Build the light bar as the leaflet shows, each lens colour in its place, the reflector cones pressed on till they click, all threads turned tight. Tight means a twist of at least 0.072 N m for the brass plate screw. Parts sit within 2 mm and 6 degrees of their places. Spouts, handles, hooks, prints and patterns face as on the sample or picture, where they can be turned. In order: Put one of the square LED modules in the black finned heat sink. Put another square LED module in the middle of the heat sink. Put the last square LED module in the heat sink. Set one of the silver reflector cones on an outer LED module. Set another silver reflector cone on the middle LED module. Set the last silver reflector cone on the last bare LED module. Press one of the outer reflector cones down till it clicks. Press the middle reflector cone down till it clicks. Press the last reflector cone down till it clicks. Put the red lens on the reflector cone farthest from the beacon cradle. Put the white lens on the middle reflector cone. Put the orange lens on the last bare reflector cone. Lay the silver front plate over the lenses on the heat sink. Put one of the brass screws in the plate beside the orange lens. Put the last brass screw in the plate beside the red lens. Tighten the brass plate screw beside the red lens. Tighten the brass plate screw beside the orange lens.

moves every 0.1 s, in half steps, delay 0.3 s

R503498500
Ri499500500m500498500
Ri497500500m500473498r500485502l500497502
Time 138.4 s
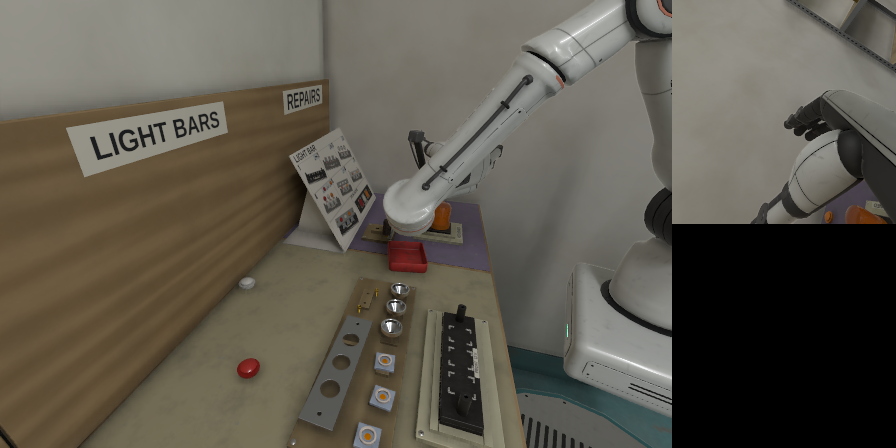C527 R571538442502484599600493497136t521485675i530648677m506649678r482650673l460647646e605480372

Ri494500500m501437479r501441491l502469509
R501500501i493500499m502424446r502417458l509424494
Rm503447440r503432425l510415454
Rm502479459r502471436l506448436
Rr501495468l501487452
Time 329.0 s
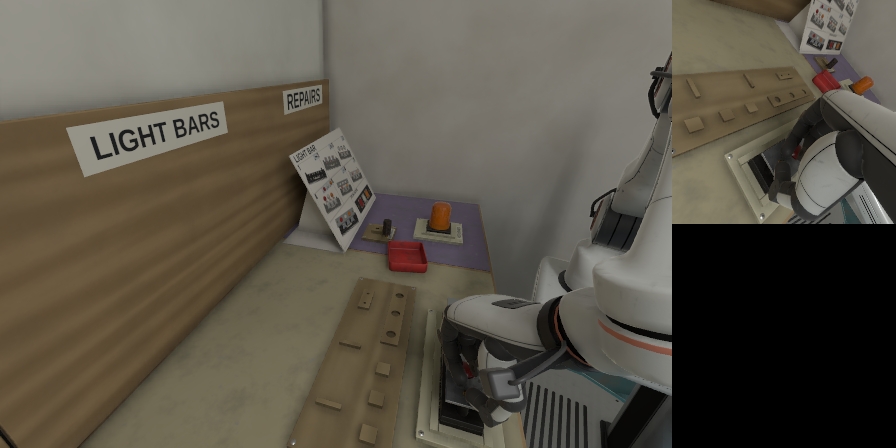C527 R550599323501600501468499595000t524551655i526582656m509562605r486557593l470556585e626502365

R499498501499410501500
R499498501496408502500
R499496501496408502500
R499496501497412500500i500500501
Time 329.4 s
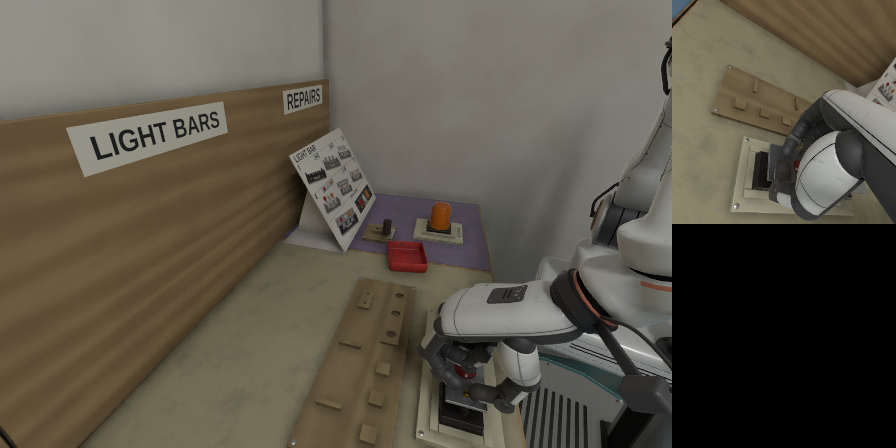C527 R549599323501600502411500546000t524552654i526582656m509562605r486557593l470556585e641491382

R500498500497426500500
R500498500496442502500
R499498501496454502500
R499498501496462502500i499500500
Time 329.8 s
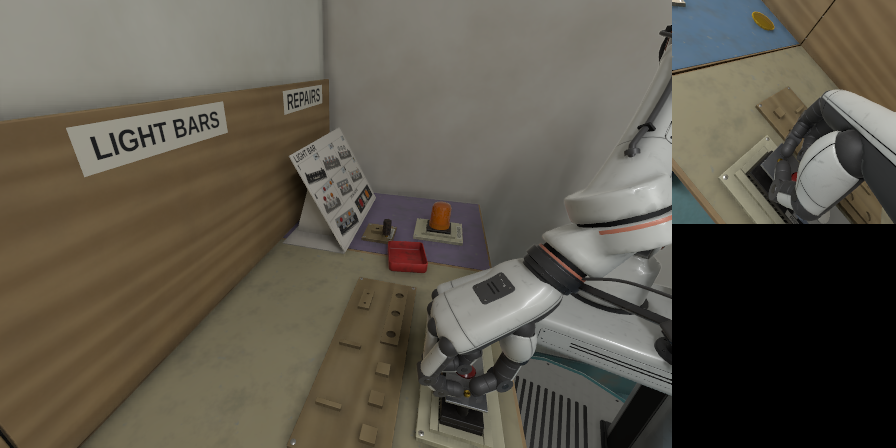C527 R549599323501600503401502489000t524552654i526582657m509562605r486557593l470556585e647488391

R499498501497466500500t500499501
R499498501499468501500
R499498501499468501500i501500500
R499498501497468500500m499500500
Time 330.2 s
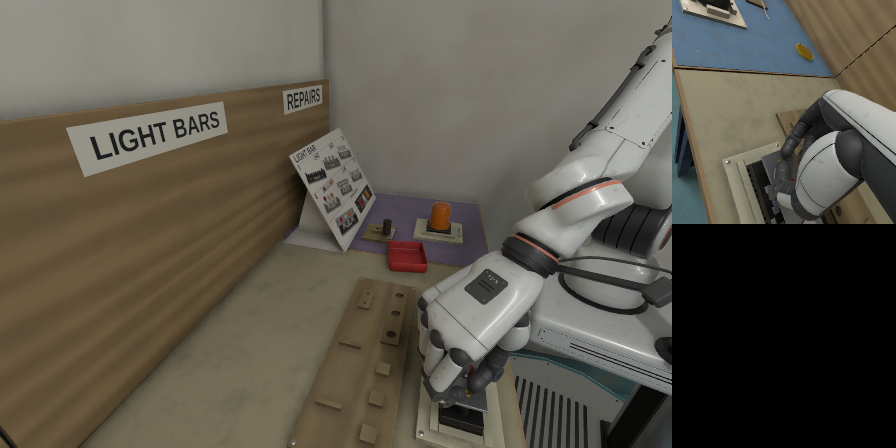C527 R549599323501600502410502456000t524552654i526582657m509562605r486557593l470556585e649487395

R499498501499468499500
R500498500499468499500r500500501
R500498500499466499500
R500498500499460499500
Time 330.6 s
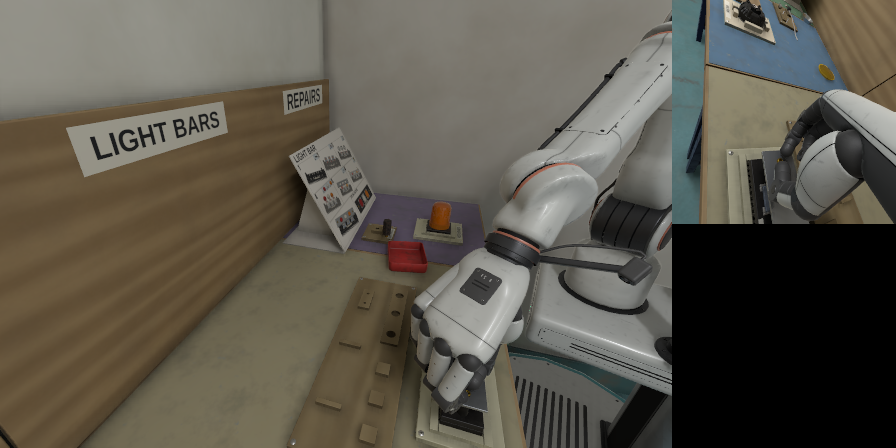C527 R549600322500600502424502435000t524551655i527582657m508562605r486557593l470556585e648487396

R500498500499456499500
R501498499499450499500i499500500m501500500
R501498499497440497500
R500498497497432497500
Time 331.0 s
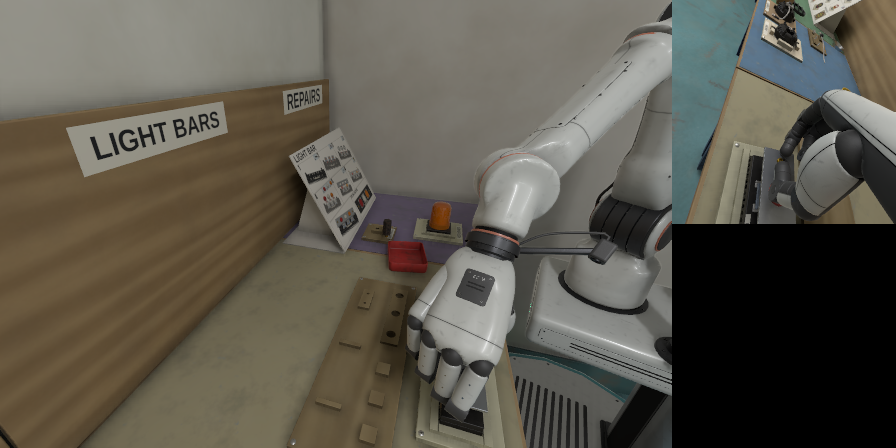C527 R549599322500600502446502416000t524551655i527582657m508562605r486557594l470556585e644488395

R500500497499422499500
R501500499500412497500
R503500500500410497500
R503502500500412497500
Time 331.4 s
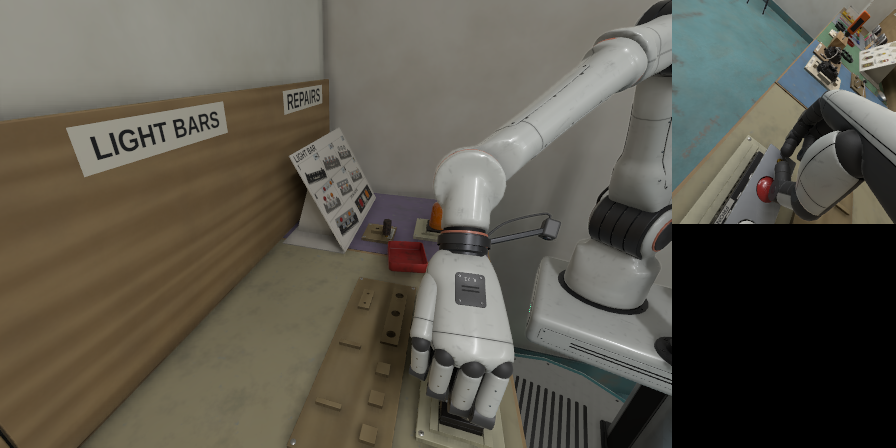C527 R549599321499600501498501400000t524551655i526582657m509562605r486557594l470556585e631492391

R506502500501426496500
R504502501503444494500
R501500501503470497500
R501500501503490497500
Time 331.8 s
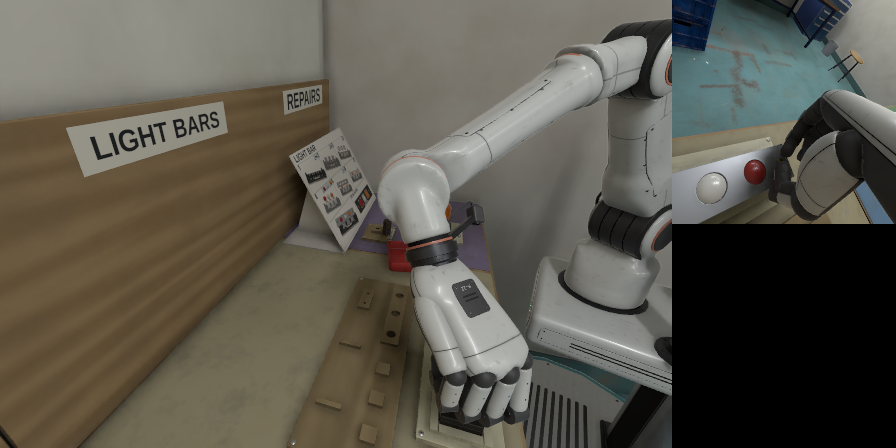C527 R549599320498600500553501415000t524551655i526582657m509562605r486557594l470556585e618498386

hold
hold
Rt500504500i500497500
R501498501500502500500t500505500i500495500
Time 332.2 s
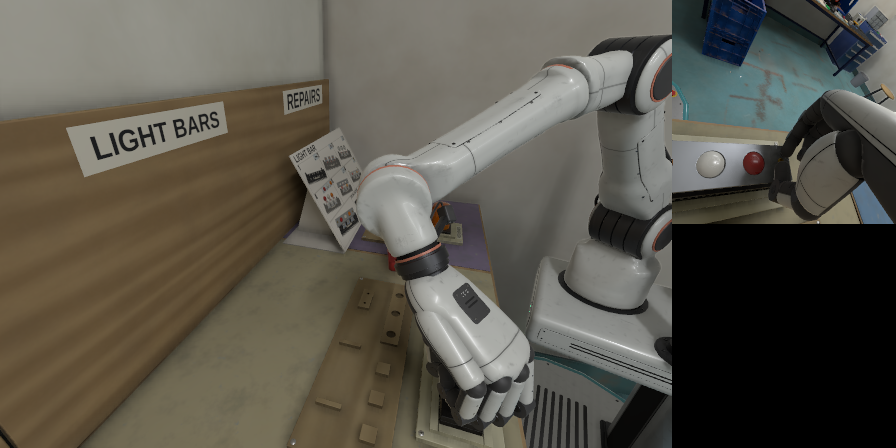C527 R549599320500600501568500427000t524551655i526582657m509562605r486557594l470556585e611504382

R501498501500510500500t500505500
R500498503500522500500t500499500i501495500
R500498503500546500500t501503498i501496498r500500499
R500500503500568503500m500500498r500501498l500500498
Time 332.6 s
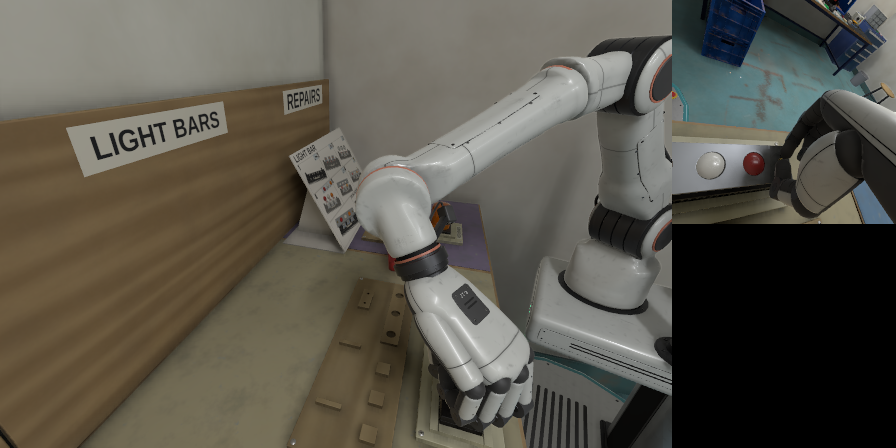C527 R549599320501600501567500426000t524555655i526579657m509562605r486557594l470556585e611504382

R499498504500578503500t500505498m500500497r500501497l500500497
R500498506499578501500t500505498i500496499m500500497r500501497
R500498506497578503500t501506497i501496498m500500497r500500497l501500498
R500498506499578504500i501495498l501501498
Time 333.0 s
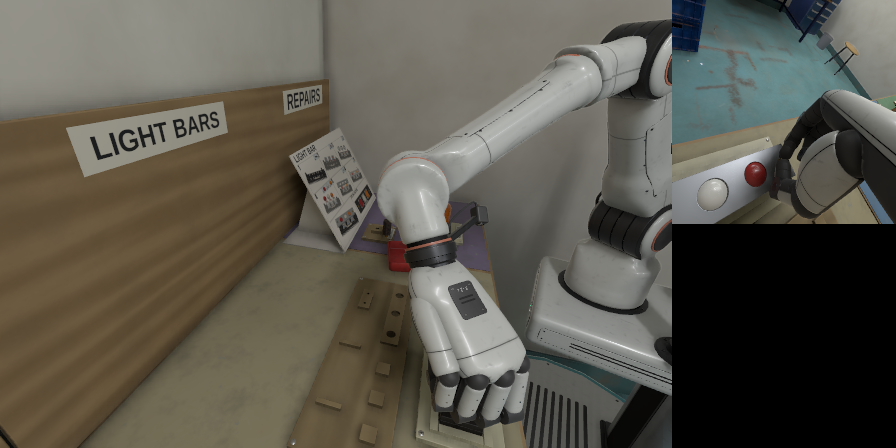C527 R549599320501600502534501406000t524555655i527577656m509562604r486557593l469556584e618498386

R503498506500574503500t502507496m500500498r500500498
R503498506500566503500
R502498504500558503500t502508496i501494497m500500498r499501498l500500499
R502498504502546504500
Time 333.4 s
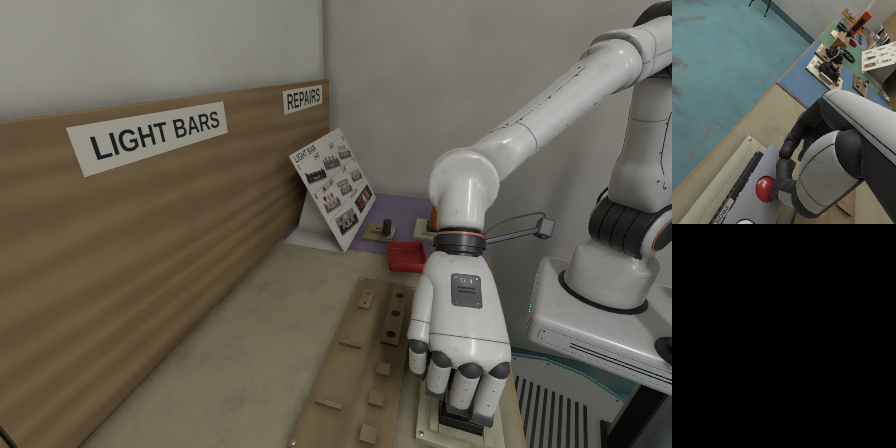C527 R549599321502600501477501403000t524555655i527577657m509562601r486557589l470556581e633491392

R503498503502538504500t502510495i501493496m500500498l500500499
R503500503500536503500
R503500503501534501500
R503498503501532501500t502511494i501491495m500500499r500500498l501500499
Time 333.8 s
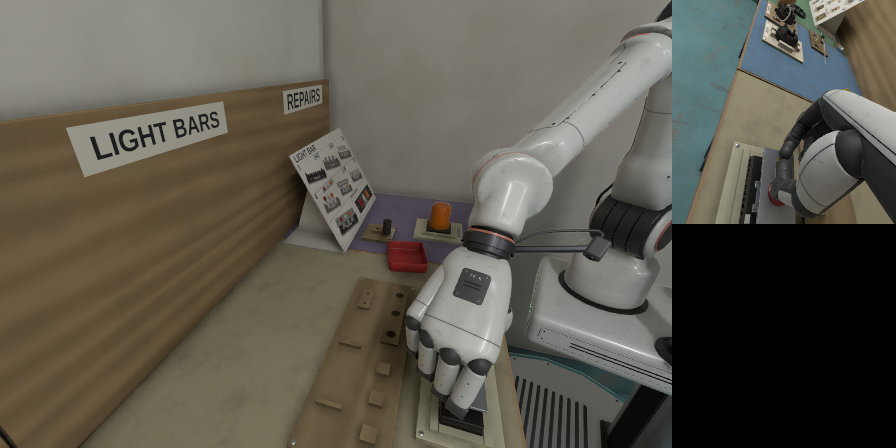C527 R549599322501600501437502422000t524555655i527577657m509562598r486558587l469557579e645488395

R501498501500532500500
R501500501500532500500t503512494i502490495m500501499r500501498l501500498
R501498501501530501500t503513493m500501499
R504498501501530501500t503514493i502489494m500500498l500501499
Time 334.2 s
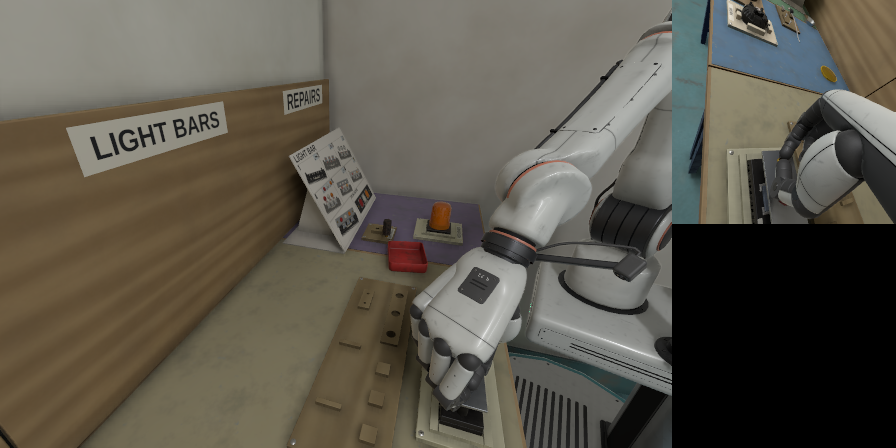C527 R549599322501600501421501438000t524555655i526577656m509562597r486558586l470557579e647487396

R504500501500534500500
R503500503500540500500t503515492i502488493r500500499
R503500503503544500500
R503500503503546500500t504516491i503487492m500501499l501500499
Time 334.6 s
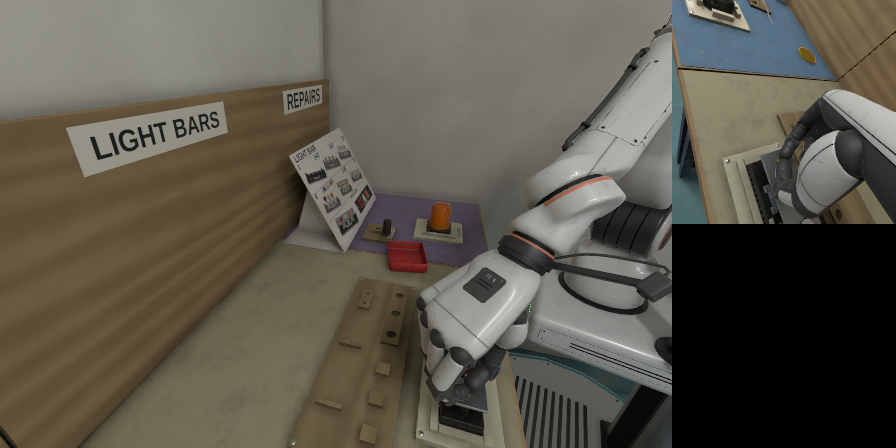C527 R549599323500600501409501459000t524555655i526577657m509562595r486559585l469557577e649487395

R501500501501548501500
R501500501501548501500t504517491i503486492m500500499r500501498
R501500501503548500500
R503500503501550499500t504518490i502485491m500500499l500500499
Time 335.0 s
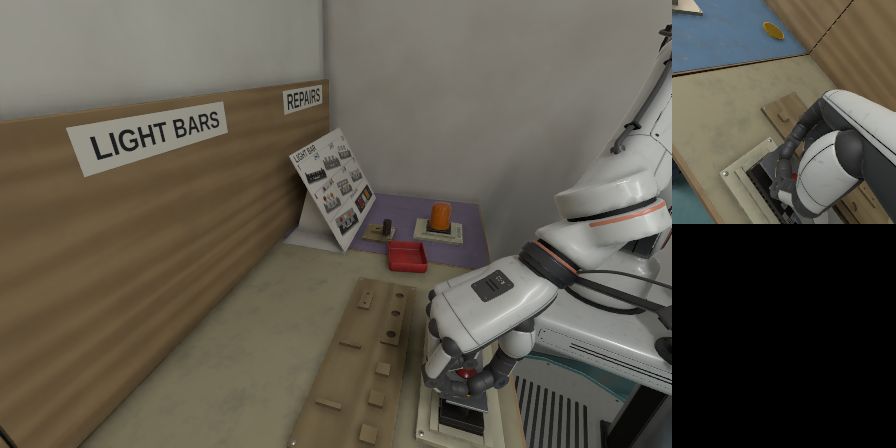C527 R549599323500600501400500491000t524555655i527577657m509563594r486559584l469558576e649487393

R503500503501550499500t505519489i502484490m500500499
R503500500501548499500
R503500500501548499500t506520488i497483489m500500499r500501499l501501499
R503500503501550499500
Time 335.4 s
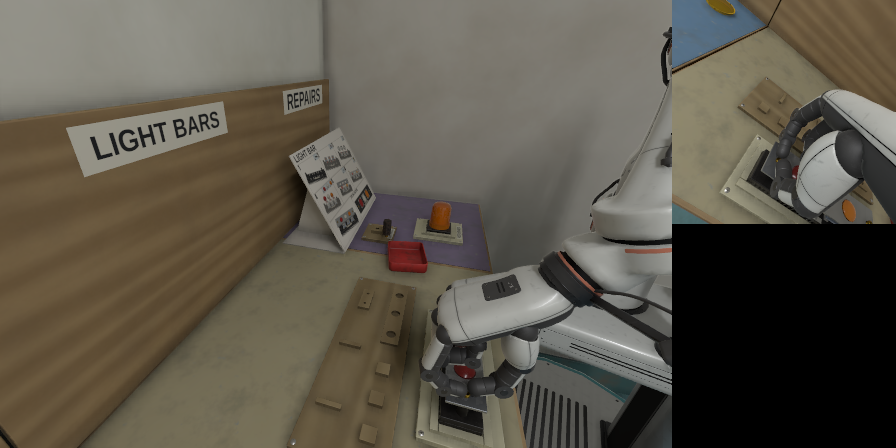C527 R549599323499600500405499532000t523556655i533576657m509563593r486560583l469558575e644489386

R503500503501550499500
R503500503501548499500t506522487m500501499r499500499l500500499
R503500503503548497500
R501502501503548497500t506523486i504481488m500501498r499501498
